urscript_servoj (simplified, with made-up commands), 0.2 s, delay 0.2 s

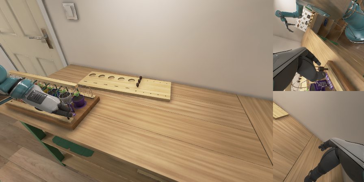R joints 89 54 -28 118 70 -115 43, 502 -308 239, 0 0 -100, 100 0 0, 96, tips 15 -12 123, 21 106 124, 4 106 125. L joints 122 120 -98 125 119 -72 -86, 346 426 75, 39 6 -92, -15 99 0, 16, tips 15 -25 125, 15 -67 126, 6 -45 67. Torso joints 173. Base. Head 27 37. Camera 206 40 418, 70 37 -61, 46 -89 0
right: servoj([1.5544, 0.9481, -0.4835, 2.0519, 1.2284, -2.0073, 0.7452])
right: rq_move(0)
right: set_thumb([0.015, -0.012, 0.123])
right: set_index([0.021, 0.106, 0.124])
right: set_middle([0.004, 0.106, 0.125])
left: servoj([2.1301, 2.0892, -1.7023, 2.1779, 2.0842, -1.2621, -1.4925])
left: rq_move(212)
left: set_thumb([0.015, -0.025, 0.125])
left: set_index([0.015, -0.067, 0.126])
left: set_middle([0.006, -0.045, 0.067])
set_torso([0.173])
set_base([0.000, 0.000, 0.0000])
set_head([0.4789, 0.6530])

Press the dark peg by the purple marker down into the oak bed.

left: servoj([2.1309, 2.0879, -1.6956, 2.1777, 2.0869, -1.2668, -1.4885])
left: rq_move(215)
left: set_thumb([0.016, -0.026, 0.124])
left: set_index([0.016, -0.067, 0.125])
left: set_middle([0.006, -0.044, 0.074])
set_base([0.000, 0.000, 0.0004])
set_head([0.4770, 0.6546])
